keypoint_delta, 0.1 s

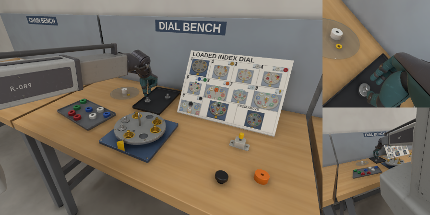R -87 431 916, -1 100 0, 22 0 98, 22, tips 15 29 122, 24 66 123, 7 66 123, -8 32 78, -18 32 71. Base. Camera 494, -1 50 87, 100 3 0

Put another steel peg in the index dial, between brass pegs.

R499502500502500505501500496t500500500i499500500r500500499l501500500 B500500500
